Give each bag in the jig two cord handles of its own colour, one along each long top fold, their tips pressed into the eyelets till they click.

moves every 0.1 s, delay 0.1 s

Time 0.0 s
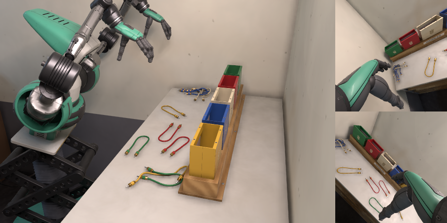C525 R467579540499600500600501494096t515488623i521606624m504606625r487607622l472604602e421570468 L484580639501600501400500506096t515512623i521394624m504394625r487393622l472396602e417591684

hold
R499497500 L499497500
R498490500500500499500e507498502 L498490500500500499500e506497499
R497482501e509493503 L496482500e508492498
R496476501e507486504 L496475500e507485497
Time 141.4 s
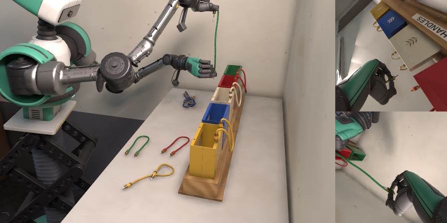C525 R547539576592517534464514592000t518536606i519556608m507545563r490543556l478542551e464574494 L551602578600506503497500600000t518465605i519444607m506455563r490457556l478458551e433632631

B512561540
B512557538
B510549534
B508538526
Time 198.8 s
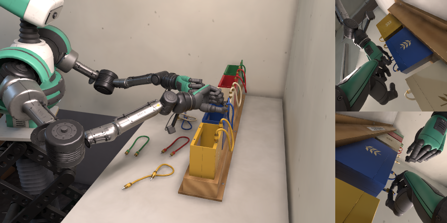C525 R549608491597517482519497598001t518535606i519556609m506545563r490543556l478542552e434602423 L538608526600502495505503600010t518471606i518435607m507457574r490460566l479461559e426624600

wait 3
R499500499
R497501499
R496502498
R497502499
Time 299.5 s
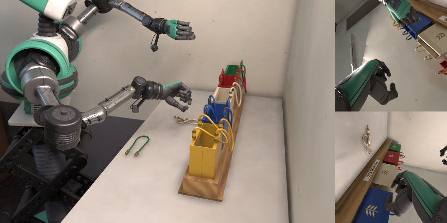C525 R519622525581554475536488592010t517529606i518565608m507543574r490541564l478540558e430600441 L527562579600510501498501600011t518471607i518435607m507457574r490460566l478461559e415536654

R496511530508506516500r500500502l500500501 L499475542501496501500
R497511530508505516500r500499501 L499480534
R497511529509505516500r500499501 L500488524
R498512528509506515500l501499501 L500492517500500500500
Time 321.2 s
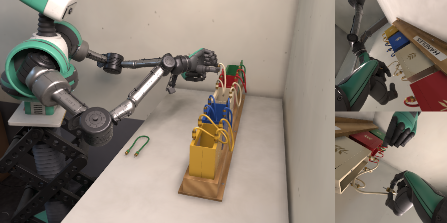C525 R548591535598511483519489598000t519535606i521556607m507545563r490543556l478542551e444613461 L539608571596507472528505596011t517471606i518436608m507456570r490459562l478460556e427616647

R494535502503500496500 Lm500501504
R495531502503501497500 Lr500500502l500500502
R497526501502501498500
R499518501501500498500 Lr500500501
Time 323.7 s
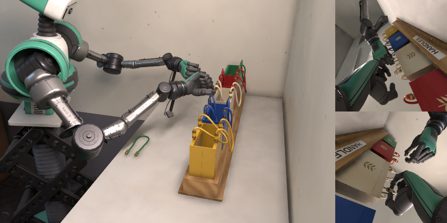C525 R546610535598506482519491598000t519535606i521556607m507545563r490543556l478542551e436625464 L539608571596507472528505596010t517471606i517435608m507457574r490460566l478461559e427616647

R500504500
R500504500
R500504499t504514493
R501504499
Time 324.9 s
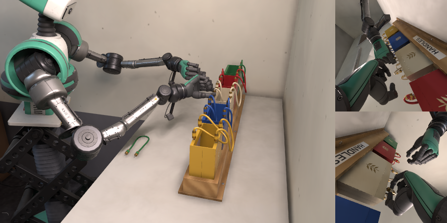C525 R546612535598506482519490598000t520535606i521556607m507545563r490543556l478542551e435626464 L539608571596507472528505596010t517471606i517435608m507457574r490460566l478461559e427616647

R489503500t500499500i501500500
R478504500499499501500t500499500i500501500
R468506496497496504500t500498499i500501499
R463506493494493507500t500494501i499507500m500499503r500499502l500499502
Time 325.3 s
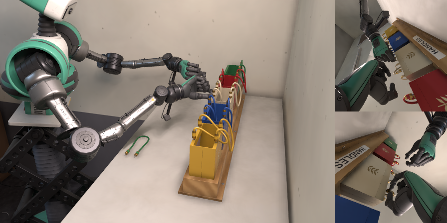C525 R540614535598507483518492598002t519534606i521557608m507545563r490543556l478542551e431626459 L539608571596507471528505596010t517471606i517435608m507457574r490460566l478461559e427616647

R465508491491490509500t499495500i498508500m500498507r500499504 L499499500
R470509491490488511500m500498507r500497505l501498505
R475509490490488512500t498499500i498503500m499499507r500499506l500499504
R476509490490488512500m499500505l500500503
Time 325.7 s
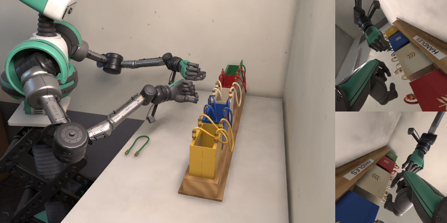C525 R527617532598518496503505600010t519529606i519565608m507543569r490540560l478540555e428609443 L539608571596507471528505596010t517471606i517435608m507457574r490460566l478461559e427616647

R476509489490488512500i499500500r500501503l500500502
R476508489490488512500r500500502
R476508489490488512500m500500501r500500502l500500501
R476507490490488512500l500500501
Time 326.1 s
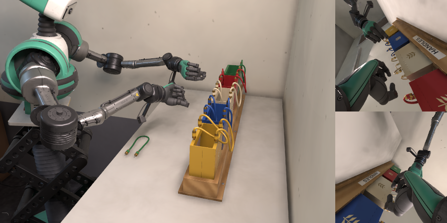C525 R517622529594534508485519597010t517529606i518565608m506543573r490541565l478540558e425594436 L539608571596507471528505596010t517471606i517435608m507457574r490460566l478461559e427616647

R477507490490488512500r500500501
R476508490490488512500l501499502
R476508490490488512500
R477507491490488512500
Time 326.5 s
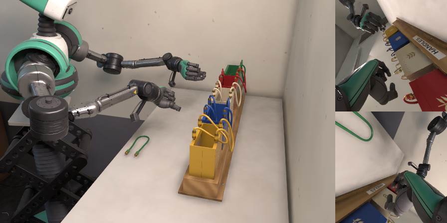C525 R507626525585550517465528589010t517529607i518565608m506543574r490541566l479539559e421588433 L539608571596507471528505596010t517471606i517435608m507457574r490460566l478461559e427616647

R477507491490488512500
R477507491490488512500
R478507491490488512500
R478507491490488511500
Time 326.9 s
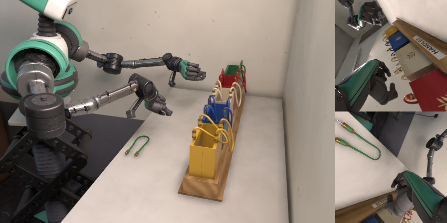C525 R496630521572566522446533577010t517529607i518565608m506543574r490541566l479539560e421587433 L539608571596507471528505596010t517471606i517435608m507457574r490460566l478461559e427616647

R478508491490488511500
R478508491490488512500
R478508491490488512500
R478508491490488512500
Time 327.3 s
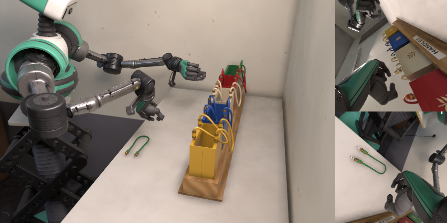C525 R487634517556579523429533562010t517529607i518565608m506543574r490541566l479539560e423587434 L539608571596507472528505596010t517471606i517435608m507457574r490460566l478461559e427616647

R478508491490489512500
R478509492490489511500
R478510493490488511500
R478510493489488511500
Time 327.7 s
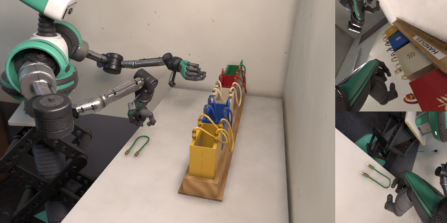C525 R477638514539590519415528544010t517529607i518565608m506543574r490541566l479539560e426589436 L539608571596507472528505596010t517471606i517435608m507457574r490460566l478461559e427616647

R479511492489489511500
R480512493490489511500
R480513494490489512500e513505509
R481515495490489512500
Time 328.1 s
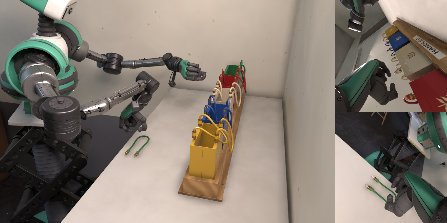C525 R467644510522597510405519525010t517529607i518565608m506543574r490541566l479539560e431592439 L539608571596507472528505596010t517471606i517435608m507457574r490460566l478461559e427616647

R486514496491490509500
R491513498493492507500
R496510499496495505500
R498507500497497503500
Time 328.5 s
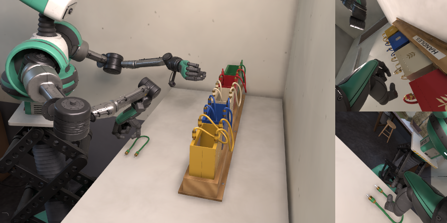C525 R461650509509600501401509510010t517529607i518565608m506543574r490541566l479539560e435595443 L539608571596507472528505596010t517471606i517435608m507457574r490460566l478461559e427616647

R499504500
hold
R500500500500500500500
hold
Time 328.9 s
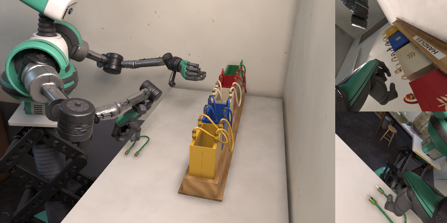C525 R461651508507600499401507509010t517529607i518565608m506543574r490541566l479539560e436596444 L539608571596507472528505596010t517471606i517435608m507457574r490460566l478461559e427616647

hold
R500505496
R499511492
R499515491
R500515493
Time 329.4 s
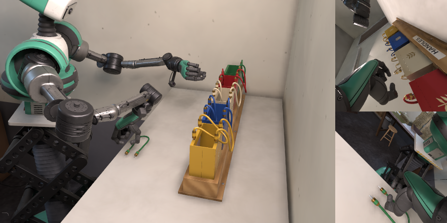C525 R461655506507600499401507509010t517529607i518565608m506543574r490541566l479539560e435596443 L539608571596507472528505596010t517471606i517435608m507457574r490460566l478461559e427616647

R500515497501500501500
R499514499
R499511500
R500507500
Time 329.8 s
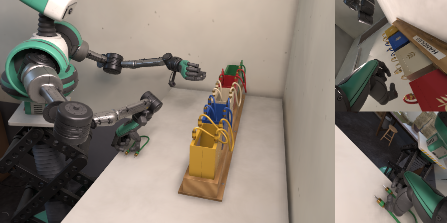C525 R461661505506600500401506509010t517529607i518565608m506543574r490541566l479539560e434598443 L539608571596507472528505596010t517471606i517435608m507457574r490460566l478461559e427616647

R500503500
hold
Ri499500501
hold
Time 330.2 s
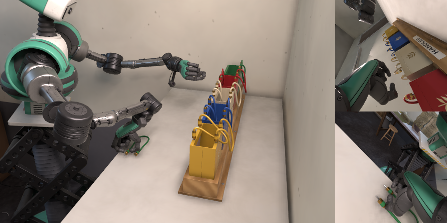C525 R461661505506600500401506508010t517529607i518565607m506543574r490541566l479539560e434598443 L539608571596507472528505596010t517471606i517435608m507457574r490460566l478461559e427616647

Rt501503500i500498501
Rt501505500i501496501
R501501500
Ri500496501
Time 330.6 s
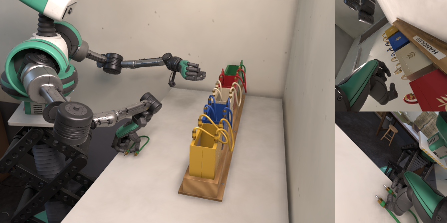C525 R460661505506600500401506508005t517533607i518562607m506543574r490541566l479539560e434598443 L539608571596507472528505596010t517471606i517435608m507457574r490460566l478461559e427616647

R501500499t500502500i500495501
Ri500495500
Rt500502500i500495500
Rt500499499i500499499
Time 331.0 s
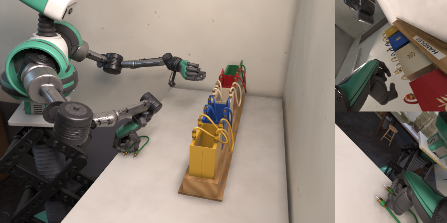C525 R461661505506600500401506509002t517534607i518558608m506543574r490541566l479539560e434598443 L539608571596507472528505596010t517471606i517435608m507457574r490460566l478461559e427616647

Rt501501498i501497498m500500499r500500499l500500498
Rt501504497i501495497m500500497r500500497
Rt501505497l501500497
R500500500t501506498i501495498m500500497r500500497
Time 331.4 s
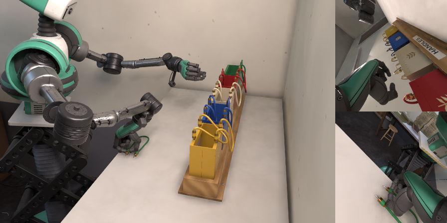C525 R461661505506600500401506509001t518534605i519557607m506543571r490540564l479539558e434598443 L539608571596507472528505596010t517471606i517435608m507457574r490460566l478461559e427616647

Ri501495498m500500497r500500497l501501497
R500501500m500500497
Rm500500497r500500497l500500498
Rm500500497l500500498
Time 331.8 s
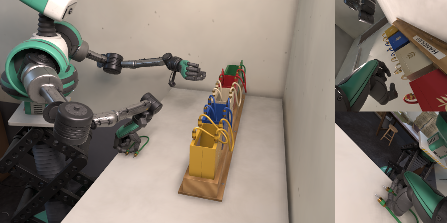C525 R461661505506600500401506509000t518535606i519556607m506543568r491540561l479540555e434598443 L539608571596507472528505596010t517471606i517435608m507457574r490460566l478461559e427616647

Rm500500497r499500497l500500498
hold
Rm500501498r500501498l500501498
hold
hold
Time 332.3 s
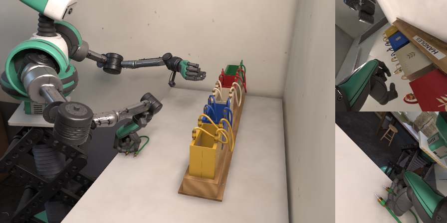C525 R461661505506600500401506509001t518535606i519556607m506544564r490541557l479541552e434598443 L539608571596507472528505596010t517471606i517435608m507457574r490460566l478461559e427616647

R500497500t501509496i501491496m500501499r499502499l500501500
R500492500t501513494i502488494
R500485500500500499500t501513493l500501500
R500478500501501498500t502514493i503487492
R501468501505502497500l500500499
